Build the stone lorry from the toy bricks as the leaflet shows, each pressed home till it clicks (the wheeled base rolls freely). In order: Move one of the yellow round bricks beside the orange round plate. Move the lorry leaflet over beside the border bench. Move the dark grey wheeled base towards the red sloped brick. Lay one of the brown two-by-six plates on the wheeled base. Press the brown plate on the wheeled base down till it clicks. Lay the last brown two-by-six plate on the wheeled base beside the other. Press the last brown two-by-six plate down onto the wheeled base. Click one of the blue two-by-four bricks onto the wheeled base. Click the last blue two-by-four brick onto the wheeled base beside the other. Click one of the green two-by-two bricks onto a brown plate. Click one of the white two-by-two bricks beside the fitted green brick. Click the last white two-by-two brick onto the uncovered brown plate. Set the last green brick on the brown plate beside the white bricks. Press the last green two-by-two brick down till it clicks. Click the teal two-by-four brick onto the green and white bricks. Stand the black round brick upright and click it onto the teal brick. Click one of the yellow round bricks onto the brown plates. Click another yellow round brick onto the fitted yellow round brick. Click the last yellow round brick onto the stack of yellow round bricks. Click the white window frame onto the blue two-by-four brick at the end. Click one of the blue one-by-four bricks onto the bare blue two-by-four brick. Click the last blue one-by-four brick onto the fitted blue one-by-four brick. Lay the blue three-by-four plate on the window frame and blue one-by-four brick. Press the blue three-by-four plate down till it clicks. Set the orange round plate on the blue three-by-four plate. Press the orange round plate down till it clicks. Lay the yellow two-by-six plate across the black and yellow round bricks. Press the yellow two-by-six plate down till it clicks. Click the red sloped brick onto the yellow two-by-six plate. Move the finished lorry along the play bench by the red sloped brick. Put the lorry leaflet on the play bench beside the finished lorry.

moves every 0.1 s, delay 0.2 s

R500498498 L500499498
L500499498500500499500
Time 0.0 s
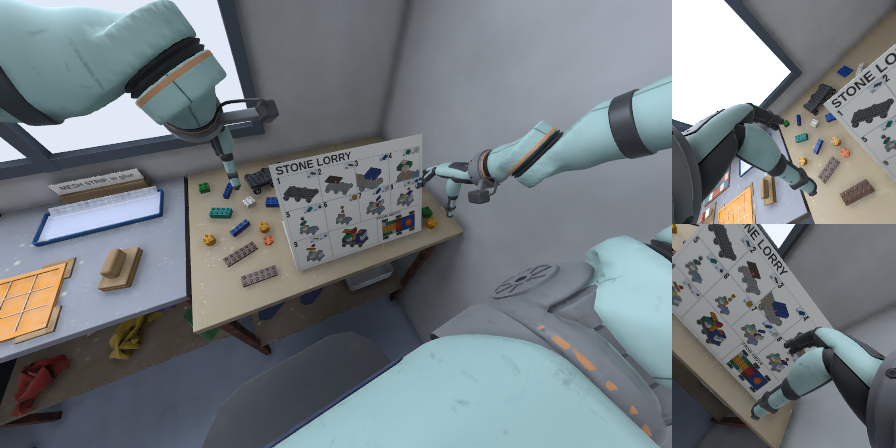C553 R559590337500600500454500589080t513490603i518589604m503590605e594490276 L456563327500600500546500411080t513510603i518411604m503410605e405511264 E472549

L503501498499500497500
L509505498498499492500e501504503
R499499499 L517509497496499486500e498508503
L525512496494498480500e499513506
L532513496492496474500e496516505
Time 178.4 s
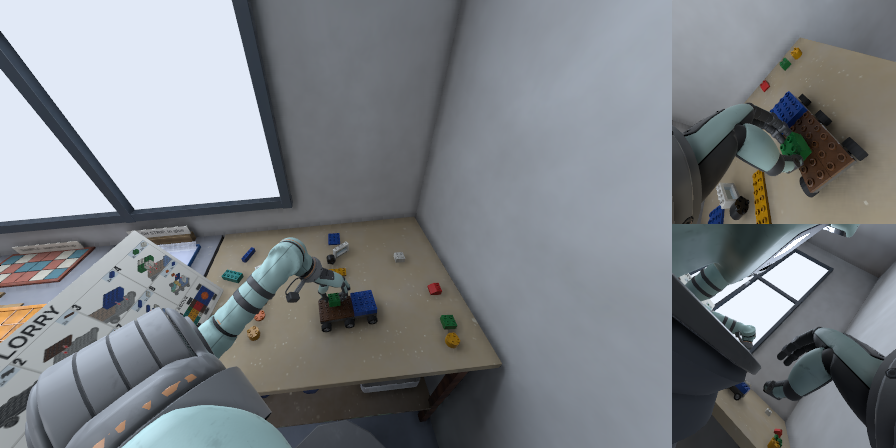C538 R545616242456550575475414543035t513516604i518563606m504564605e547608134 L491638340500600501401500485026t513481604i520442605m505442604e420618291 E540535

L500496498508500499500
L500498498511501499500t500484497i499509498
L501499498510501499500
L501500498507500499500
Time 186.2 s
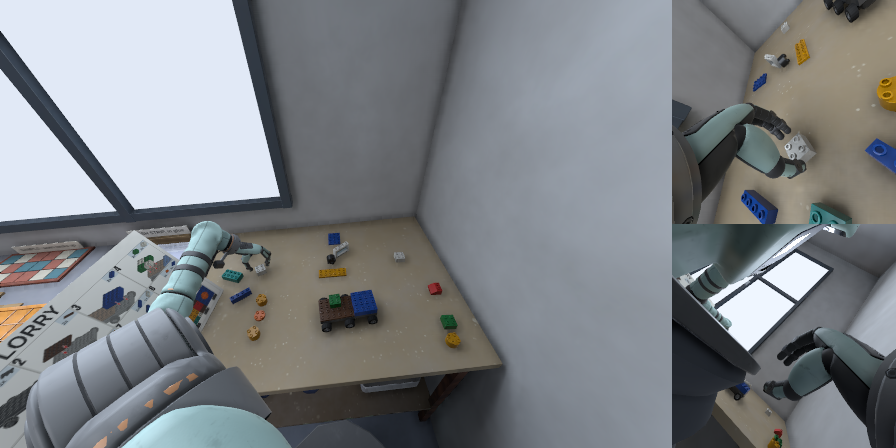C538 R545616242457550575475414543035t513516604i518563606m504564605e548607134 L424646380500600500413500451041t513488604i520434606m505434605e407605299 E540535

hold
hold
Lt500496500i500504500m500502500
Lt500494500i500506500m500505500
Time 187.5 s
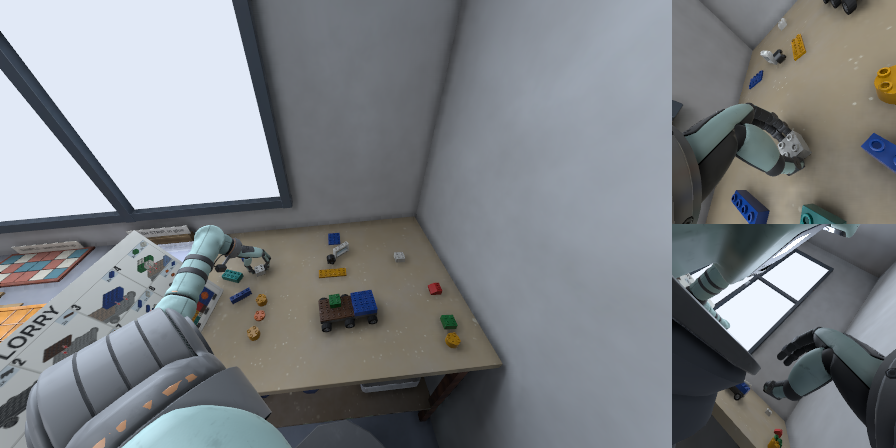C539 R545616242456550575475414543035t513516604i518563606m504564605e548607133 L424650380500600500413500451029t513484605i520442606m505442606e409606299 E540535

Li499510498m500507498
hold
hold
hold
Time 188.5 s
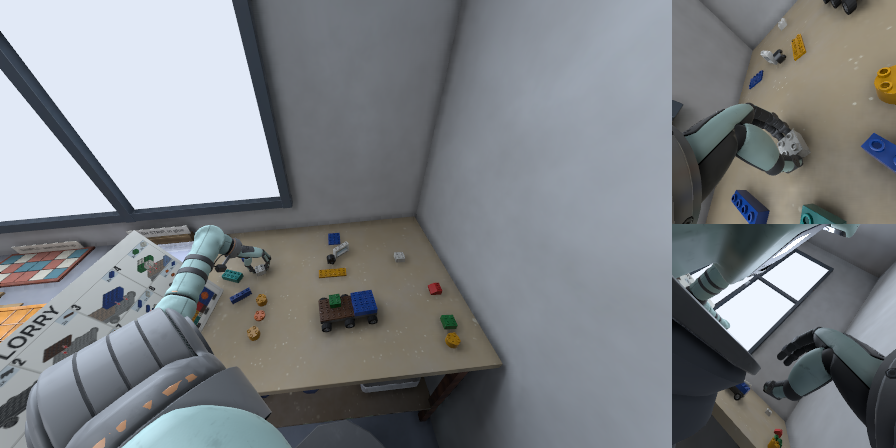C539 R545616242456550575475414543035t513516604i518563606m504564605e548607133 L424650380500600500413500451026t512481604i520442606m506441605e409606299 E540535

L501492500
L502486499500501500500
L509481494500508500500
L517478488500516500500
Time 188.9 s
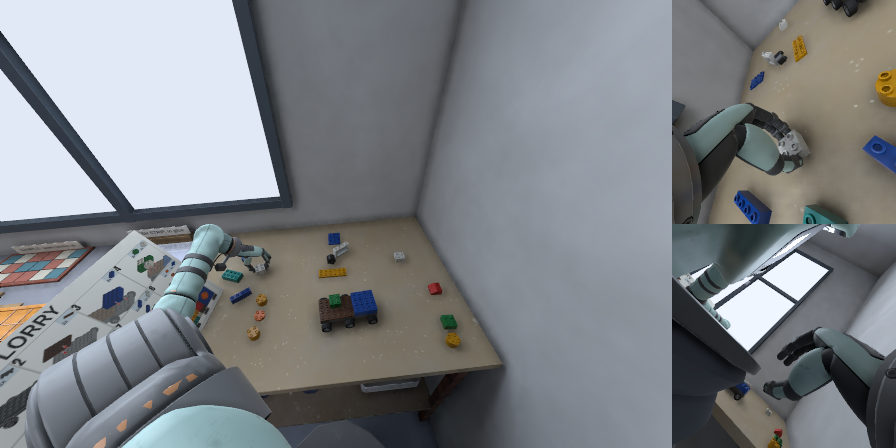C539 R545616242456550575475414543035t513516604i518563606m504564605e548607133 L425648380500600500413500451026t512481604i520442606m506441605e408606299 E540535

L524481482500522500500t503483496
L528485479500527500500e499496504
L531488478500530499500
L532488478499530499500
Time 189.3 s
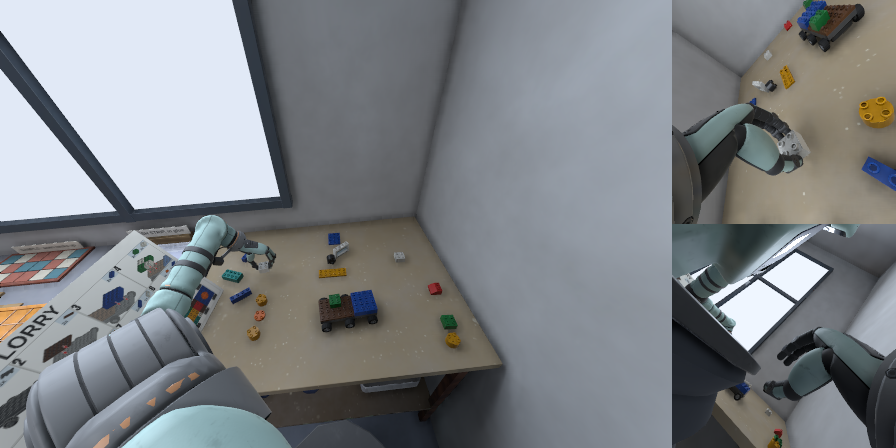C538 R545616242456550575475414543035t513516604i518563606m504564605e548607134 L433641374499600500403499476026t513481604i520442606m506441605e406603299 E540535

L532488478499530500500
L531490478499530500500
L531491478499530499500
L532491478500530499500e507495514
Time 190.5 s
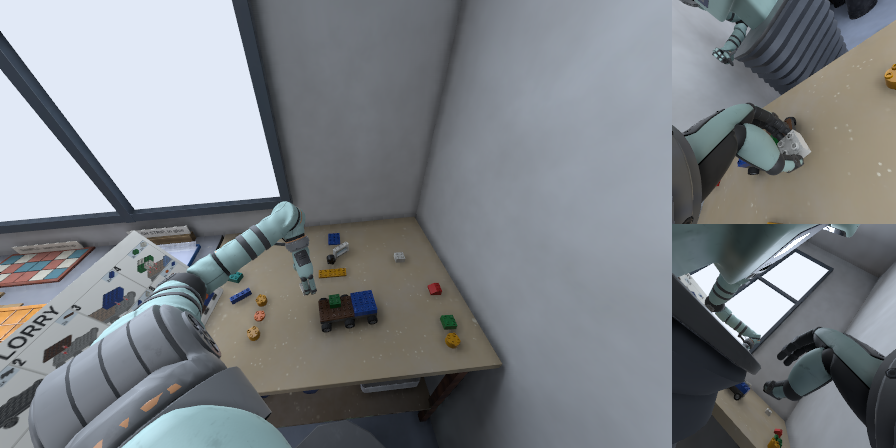C538 R545616242457550575475414543035t513516604i518563606m504564605e547608134 L471633347500600500451500587026t513481605i520442606m506442605e414596317 E540535

L515501488500515499500e511494511
L508504494500507500500e506499505
L503503497e503501502
L500500499499500499500
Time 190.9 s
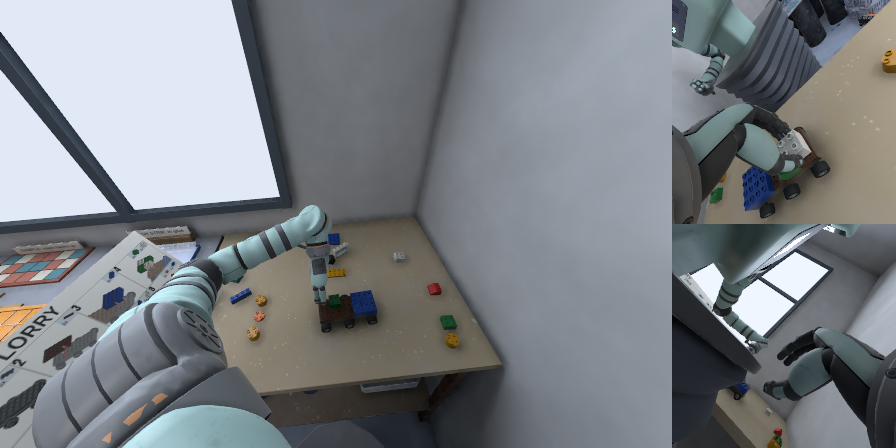C538 R545616242456550575475414543035t513516604i518563606m504564605e547608134 L481633340500600501483499599026t513481605i520442606m506442605e421593324 E540535

hold
L500498499500500500500
hold
hold
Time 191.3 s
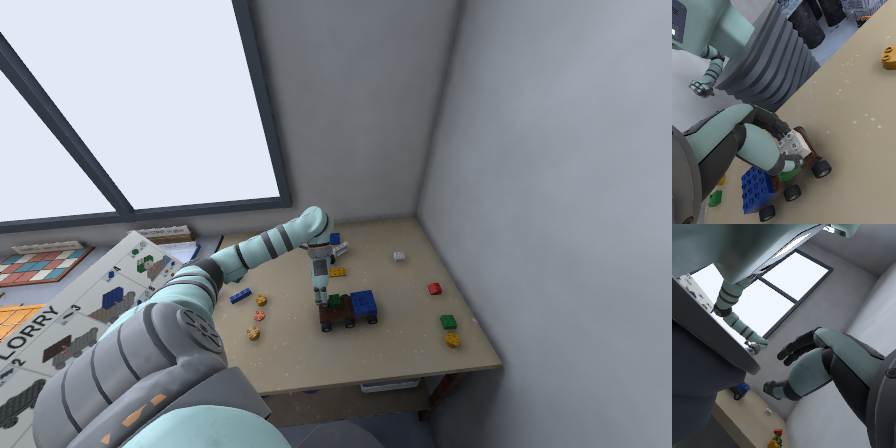C539 R545616242456550575475414543035t513516604i518563606m504564605e547607133 L482634339500600500485500599026t513481605i520442606m506442605e422593324 E540535

L501499498500499501500
L502500498500497502500
L502504498
L501507499
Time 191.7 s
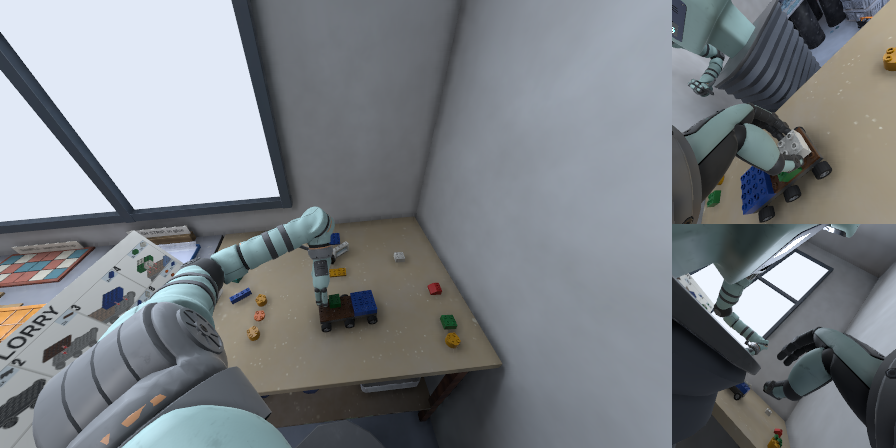C539 R545616242456550575475414543035t513516604i518563606m504564605e547607133 L483634339499600500484500599026t513481605i520442606m506442605e422593324 E540535

L501508499
L502507499
L501504500
L500502500
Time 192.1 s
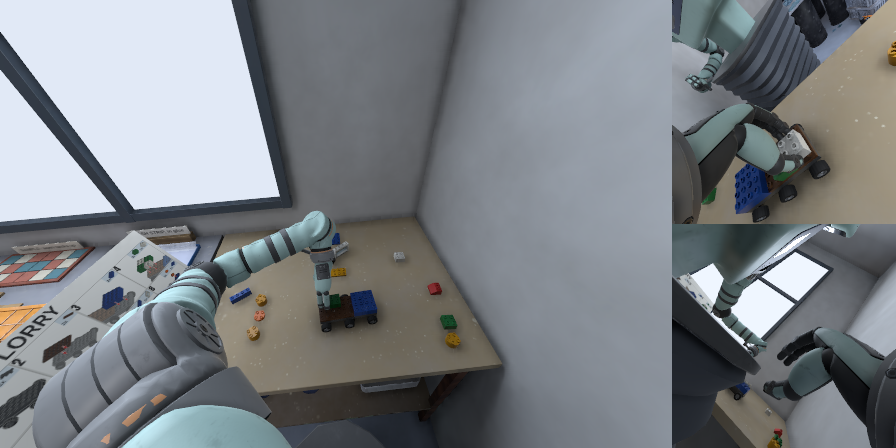C539 R545616242456550575475414543035t513516604i518563606m504564605e547607133 L483638339498600500483500598026t513481605i520442606m506442605e423595323 E540535

L500502499
L500501499
L500500499
hold
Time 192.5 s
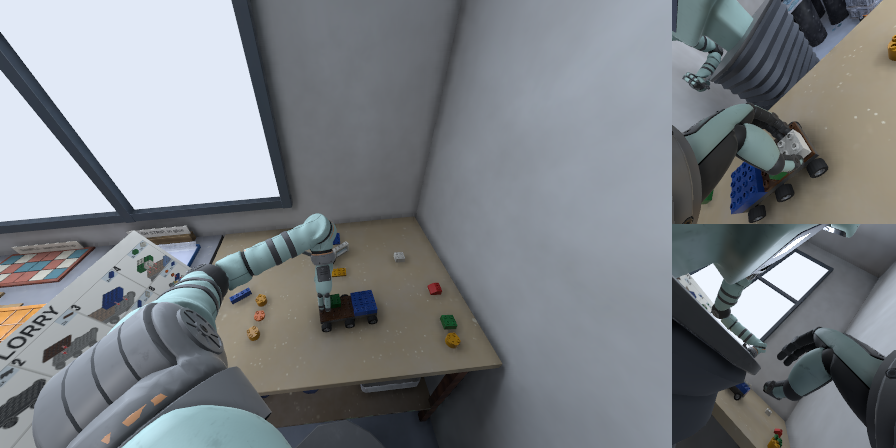C539 R545616242456550575475414543035t513516604i518563606m504564605e547607133 L484640339498600500483500598026t513481605i520442606m506442605e424596323 E540535

hold
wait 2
L500499499t502476492i498514495m499510496
L500500499t503471489i498516494m499513495
L500503499t503470489i498517494
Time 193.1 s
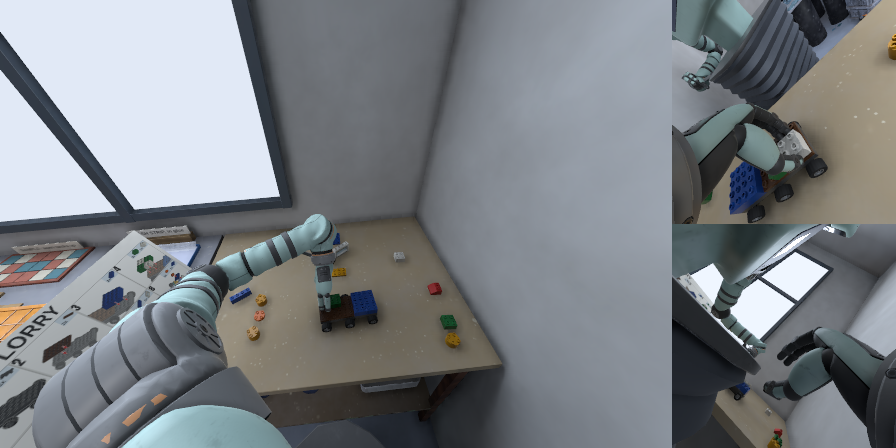C539 R545616242456550575475414543035t513516604i518563606m504564605e547607133 L484640339498600500483500598026t513481605i520442606m506442605e424597323 E540535

L500506499i498517495
L499508499500500501500
L499509499
hold
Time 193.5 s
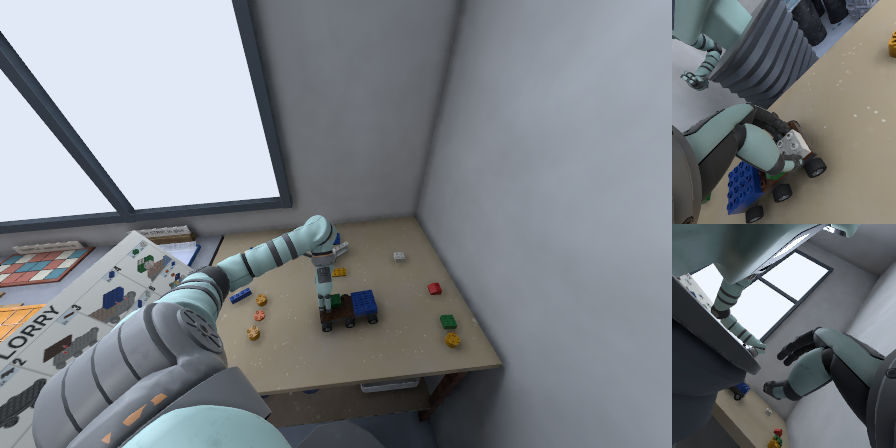C538 R545616242456550575475413543035t513516604i518563606m504564605e547607134 L484641339498600500482499598025t513481604i521443605m505442604e424597323 E540535

hold
hold
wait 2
L500503500t501484496i499508498m500507498
L500499499500500500500t500499500i500501500m500501500
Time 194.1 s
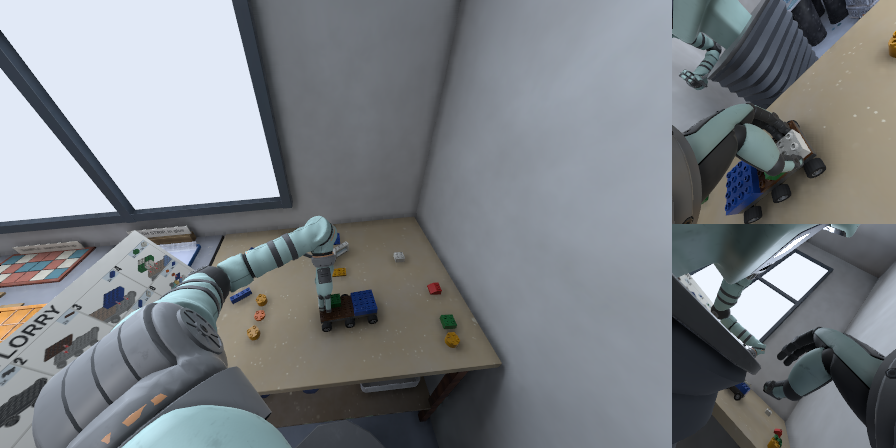C538 R545616242456550575475413543035t513516604i518563606m504564605e547608134 L484641339497600500482499598025t513481604i521444605m505443604e425598323 E540535

L500499499t500501500i500499500m500499500
Lt500501500i500498500m500498500
Lt500501500i500498500m500498500
Lt500502500i500498500m500498500
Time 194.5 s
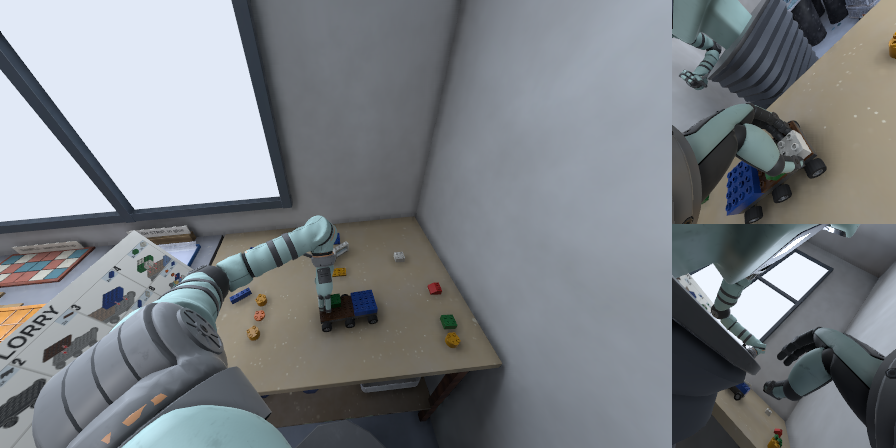C539 R545616242456550575475414543035t513516604i518563606m504564605e547607133 L484641338497600501482499598028t513483605i521442606m506442605e424597322 E540535

Lt500506500i500491500m500493500
Lt500505500i499490500m500494501
Lt500502500i499490500
hold
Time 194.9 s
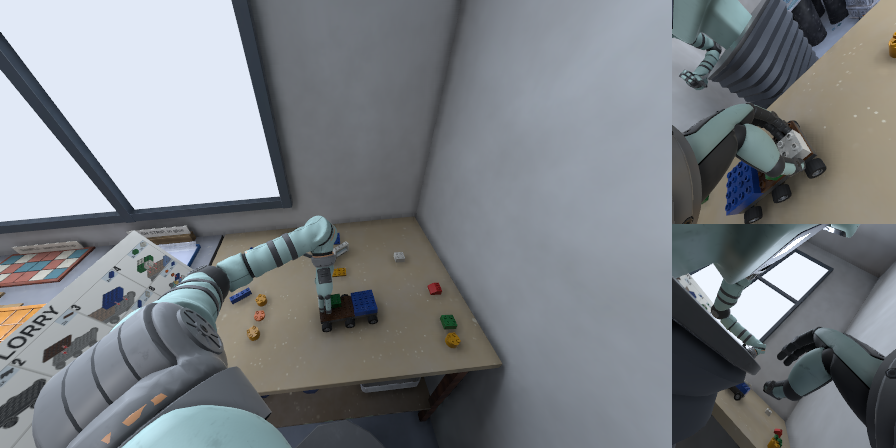C539 R545616242456550575475414543035t513516604i518563606m504564605e547607133 L484641339497600500482499598034t513486605i521440605m506438605e424597322 E540535

Li500501500m500497501
hold
Li500503500m500496501
hold
hold
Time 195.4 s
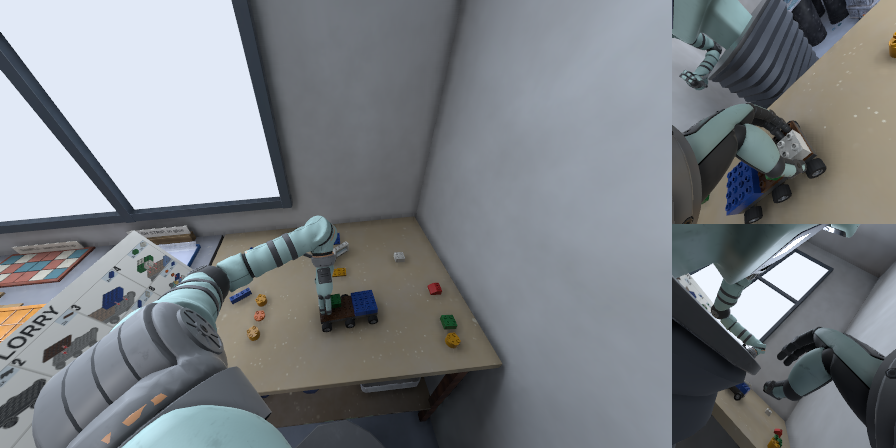C539 R545616242456550575475414543035t513516604i518563606m504564605e547607133 L484641338497600500482499598041t513488605i520432605m506436605e424597322 E540535

L500493499m500496501
L501485500500499500500
L506477504500492500500m499500500e499492505
L512475509500484500500m500502500
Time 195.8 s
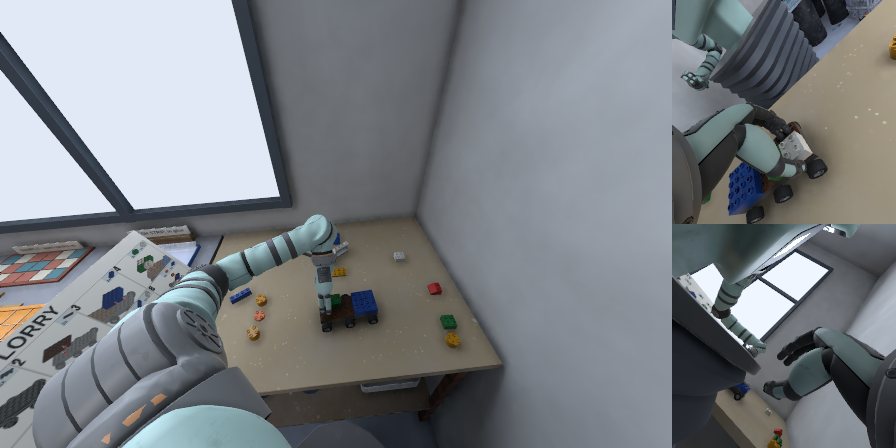C539 R545616242456550575475414543035t513516604i518563606m504564605e547607133 L484639338497600500482499598042t513488605i520434605m506432606e424596323 E540535

L517483513501477500500m500502499
L521494516501471500500
L523498518500469499500
L523499518500469499500e510515494
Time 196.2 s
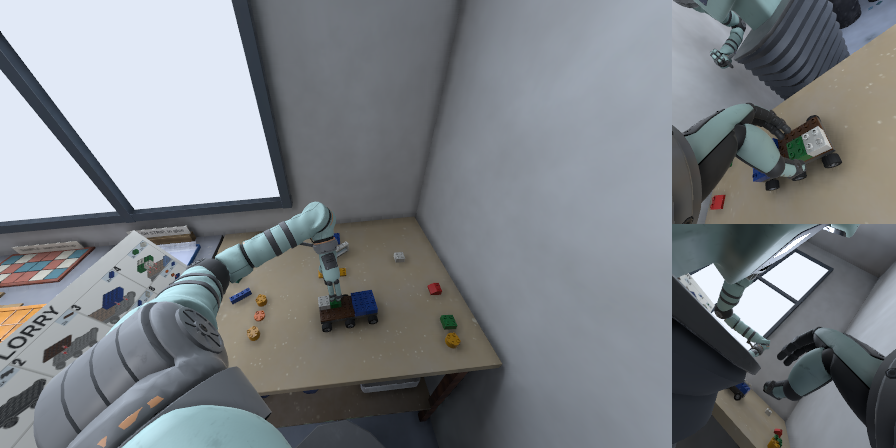C538 R545616242456550575475414543035t513516604i518563606m504564605e547607134 L490632343497600500456499590042t513488605i520434605m505433605e425594325 E540535

L523500517501468499500e511516493
L524500517501468500500e510513493
L524500517501468500500e510512494
L523500517501468499500e510512494
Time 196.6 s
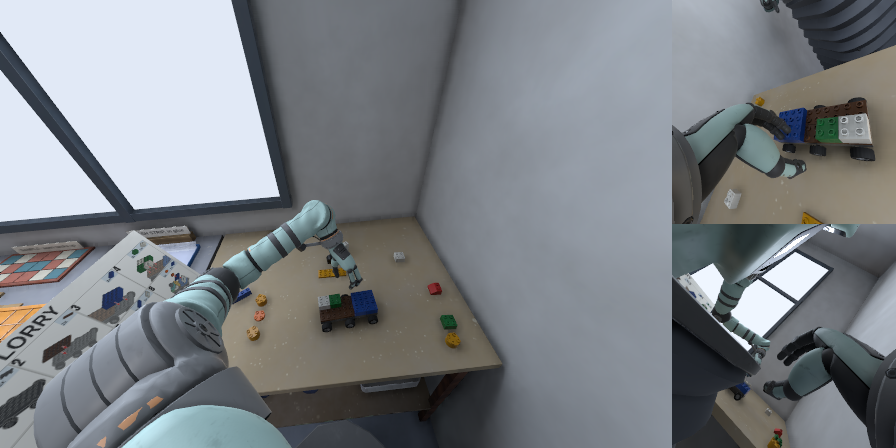C539 R545616242456550575475414543035t513516604i518563606m504564605e547607133 L500632351498600498419499559042t513488605i520434605m505434605e429600323 E540535

L523501517502468499500e511512494
L523501517502469500500e513510495
L523502517501469500500e515510495
L523503517501468499500
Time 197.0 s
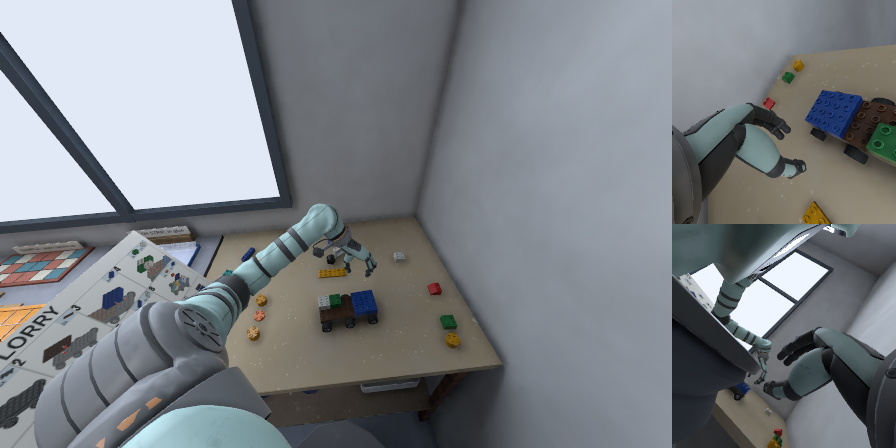C538 R545616242456550575475414543035t513516604i518563606m504564605e547607133 L509633358499600498402499520042t513488605i520434605m505434605e434604321 E540535

L523503517502468499500
L523504517502468500500
L523505517501468500500
L524505517501468500500
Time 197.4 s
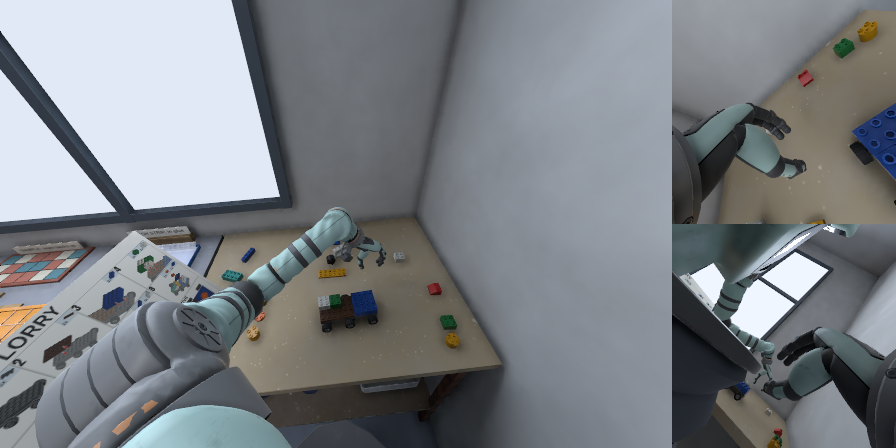C538 R545616242456550575475414543035t513516604i518563606m504564605e547608134 L521635367500600498406499467042t513488605i520434605m505434605e441608320 E540535

L524505517501468500500e536507495
L523506517502468501500
L523507517502469501500
L523507517502469500500
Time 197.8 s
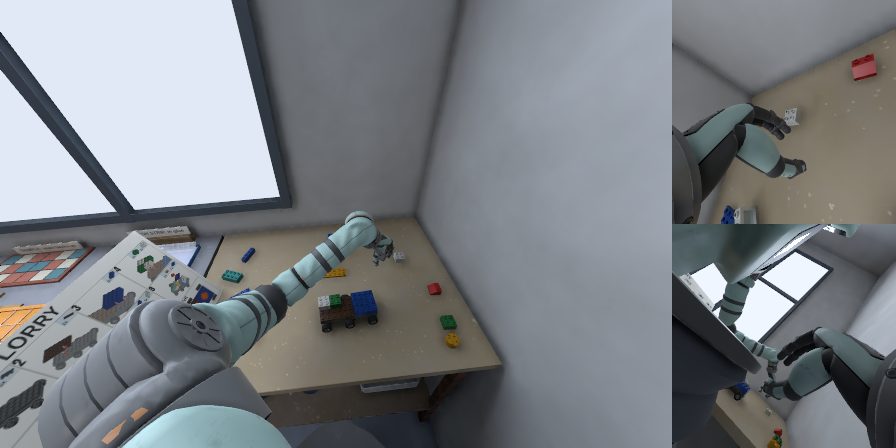C538 R545616242456550575475414543035t513516604i518563606m504564605e547608134 L531638375500600498432499427042t513488605i520434605m505434605e455611319 E540535

L523506516501468500500
L523506516501468501500
L521506516502470501500
L519505514502474501500
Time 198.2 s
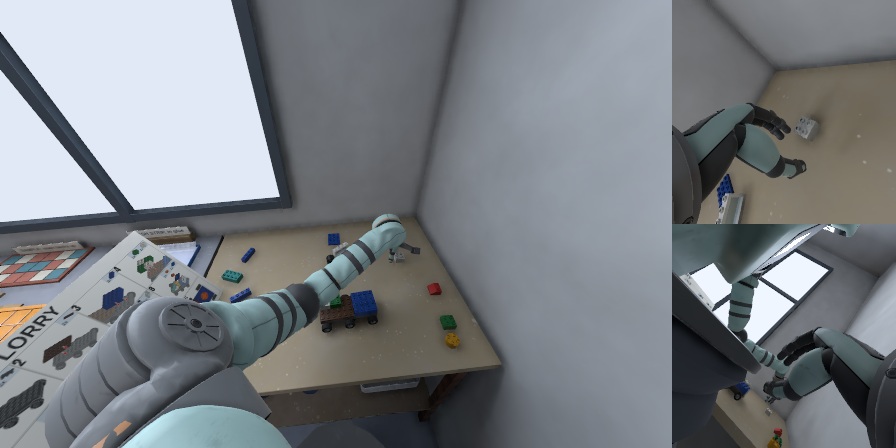C538 R545616242456550575475414543035t513516604i518563606m504564605e547608134 L541642383501600498473498404042t513488605i520434605m505434605e473609317 E540535

L514502510501481501500
L508500505501488500500
L503499502
hold
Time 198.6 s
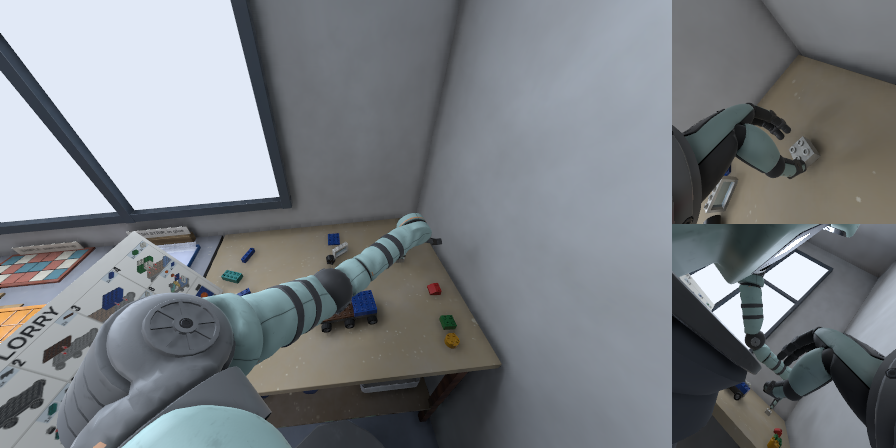C538 R545616242456550575475413543035t513516604i518563606m504564605e546607133 L549644389500600499508499400042t513488605i520434605m505434605e491599318 E540535

hold
hold
hold
L499499499
hold
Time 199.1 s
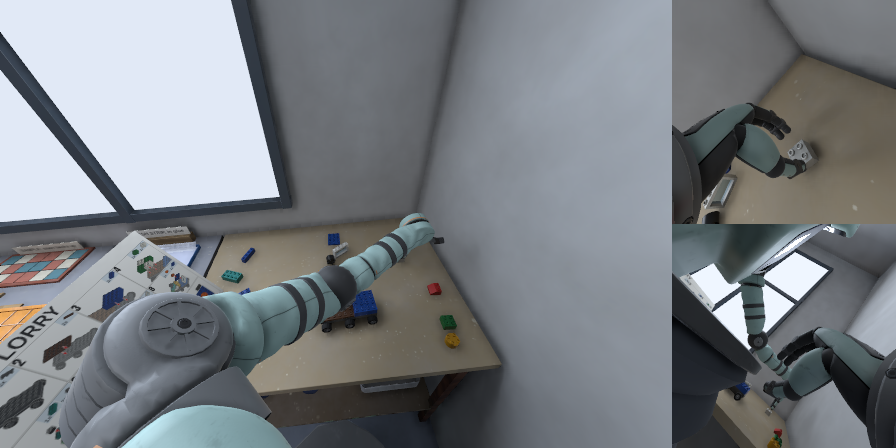C538 R545616242456550575475413543035t513516604i518563606m504564605e547607133 L549644389500600500510500401042t513488605i520434605m505434605e493597319 E540535

L497499499500499500500
hold
L499499499500500500500
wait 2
L498500498500502500500
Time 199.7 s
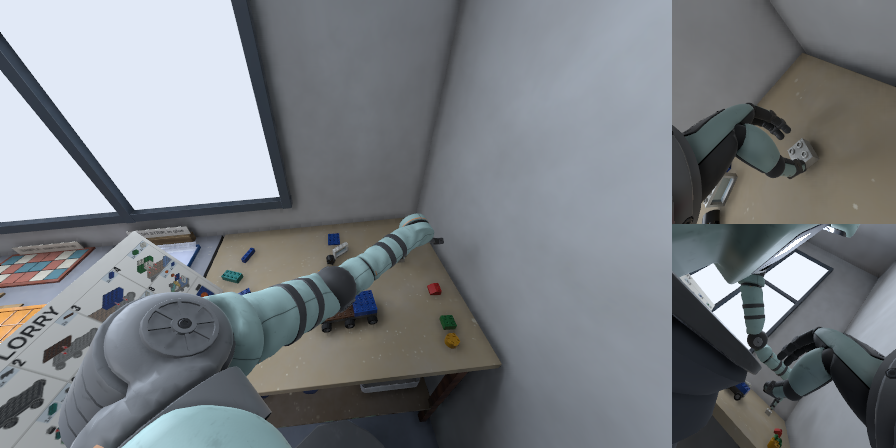C538 R545616242456550575475413543035t513516604i518563606m504564605e547607133 L549645389500600500511500401042t513488605i520434605m505434605e493597318 E540535

L497502497500504500500
L497507497500504500500
L497512498
L498512499
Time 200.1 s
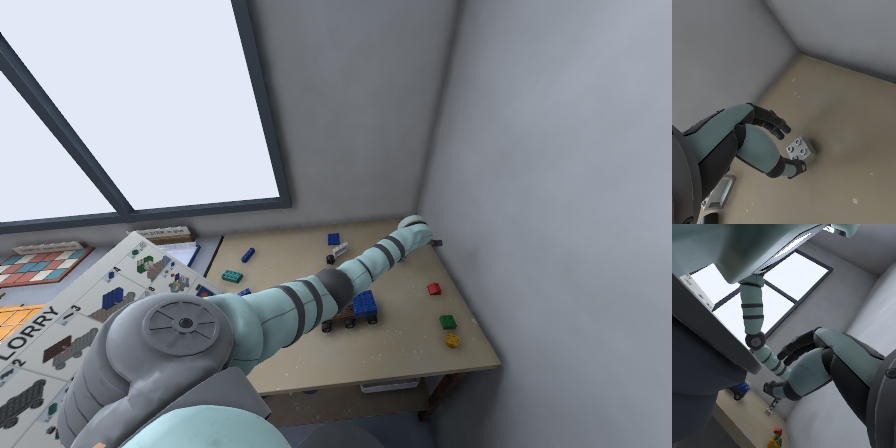C538 R545616242456550575475413543035t513516604i518563606m504564605e547607133 L548646388500600500507500400042t513488605i520434605m505434605e492598318 E540535

L499508499
L500503499
L499500500
hold
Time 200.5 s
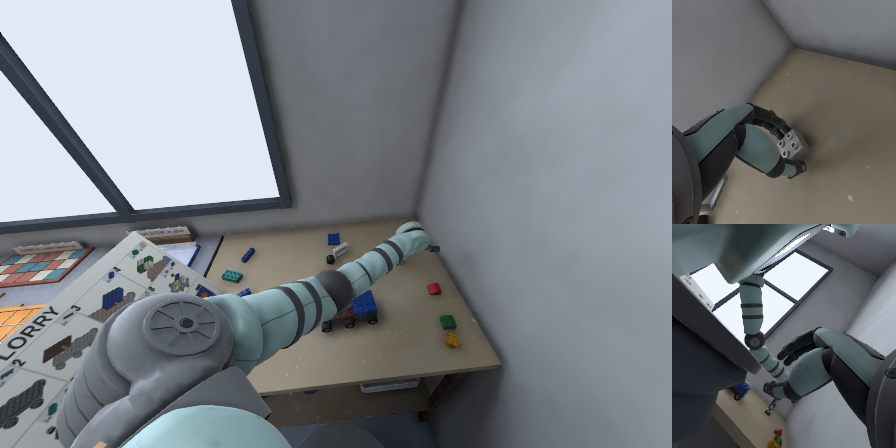C538 R545616242456550575475414543035t513516604i518563606m504564605e547607133 L548651388500600500506500400042t513488605i520434605m505434605e491599318 E540535

Lt500497500i500503500m500502500
Lt500495500i500505500m500504500
Lt500495500i500505500m500504500
Lt500495500i500505500m500504500
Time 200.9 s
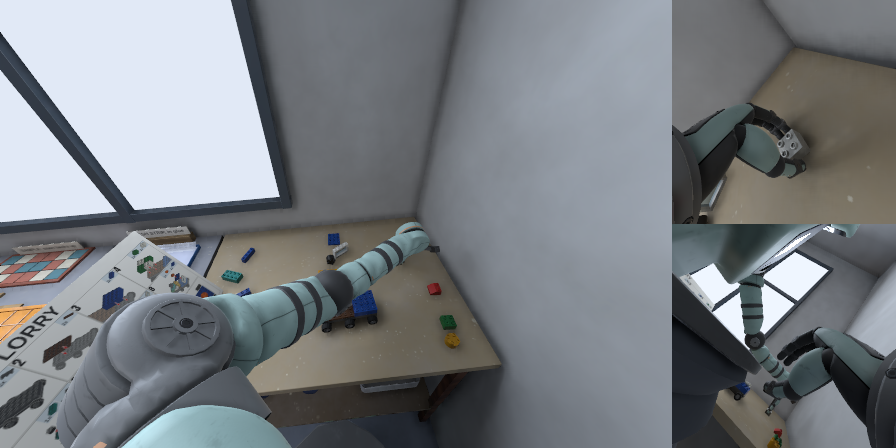C538 R545616242456550575475413543035t513516604i518563606m504564605e547607133 L548651388500600500506500400039t513487605i520435605m505434605e491599318 E540535

Lt500496500i500505500m500504500
Lt500496500i500505500m500504500
Lt500501500i500501500m500504501
Lt500499499i500501499m500499500
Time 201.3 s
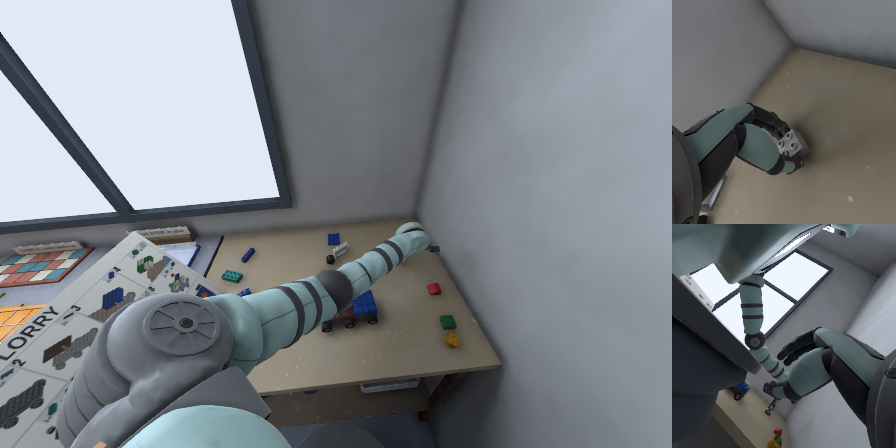C538 R545616242456550575475413543035t513516604i518563606m504564605e547607133 L548651388500600500506500400030t513482605i520440606m505439605e491599318 E540535

Lt501492498i500504499m500502499
Lt501485497i499507499m500504498
Lt501482496i499509498m500507498
hold
Lt502484496i499510497m500508497
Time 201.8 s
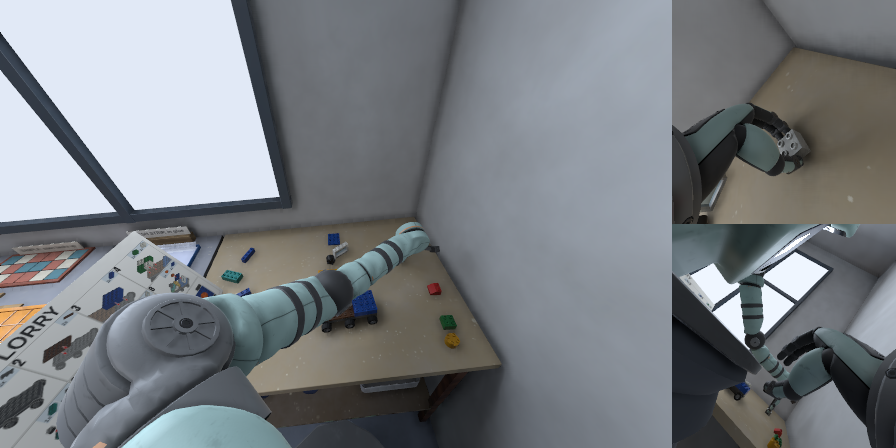C538 R545616242456550575475413543035t513516604i518563606m504564605e547607133 L548651388500600500506500400027t513481604i520441605m505440605e491599318 E540535

hold
Li499509498
hold
hold
